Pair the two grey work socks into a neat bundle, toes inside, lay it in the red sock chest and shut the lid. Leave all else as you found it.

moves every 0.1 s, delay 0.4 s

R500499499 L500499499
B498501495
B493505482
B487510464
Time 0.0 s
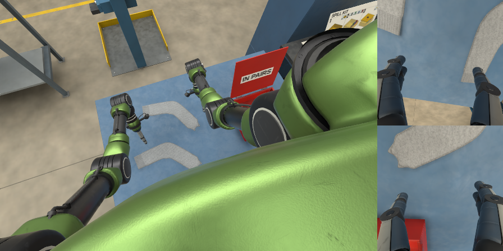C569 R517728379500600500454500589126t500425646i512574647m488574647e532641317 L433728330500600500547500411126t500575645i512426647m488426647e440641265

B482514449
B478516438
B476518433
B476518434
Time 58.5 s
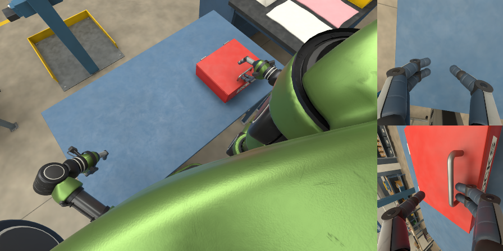C569 R574674393455570556544571446060t500461646i512537647m488538647e553651285 L404686279487598512569500573037t500528645i512474646m488474646e467649209

R510477486498500499500
R506487492
hold
hold
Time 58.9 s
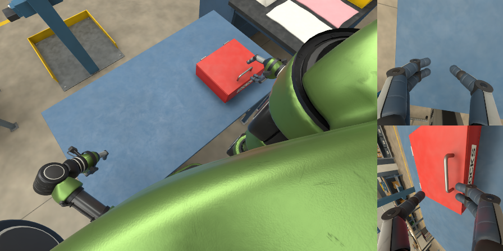C569 R580663385458573553546568443060t500461646i512537647m488538647e554651284 L404686279487598512569500573037t500528645i512474646m488474646e467649209

hold
hold
hold
hold
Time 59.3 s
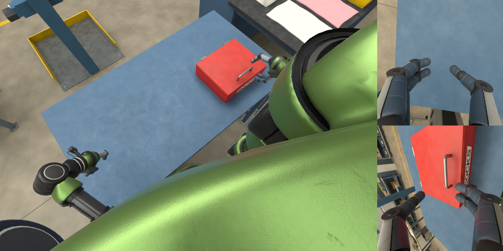C569 R582660383458574552546567443060t500461646i512537647m488538647e554651285 L404686279487598512569500573037t500528645i512474646m488474646e467649209

hold
hold
hold
hold
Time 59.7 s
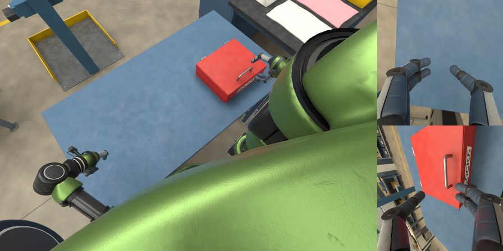C569 R582660383458574552546567443060t500461646i512537647m488538647e554651285 L404686279487598512569500573037t500528645i512474646m488474646e467649209

hold
hold
hold
hold
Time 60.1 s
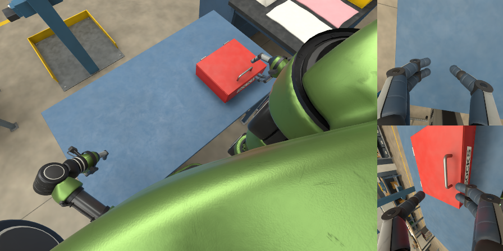C569 R582660383458574552546567443060t500461646i512537647m488538647e554651285 L404686279487598512569500573037t500528645i512474646m488474646e467649209

done
